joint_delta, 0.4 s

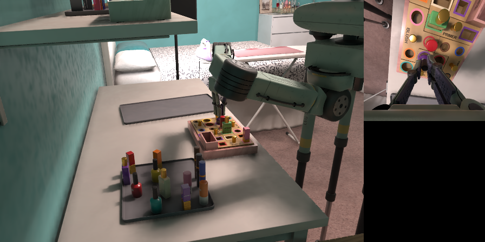R joints 2 108 78 123 -111 -90 -33, 379 -357 891, 1 -1 -100, 100 -7 1, 12. Torso joints 587. Base. Camera 1073 562 1344, -45 -80 -39, -86 50 -4

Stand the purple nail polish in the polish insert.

R500496506503506504499495 B500500500
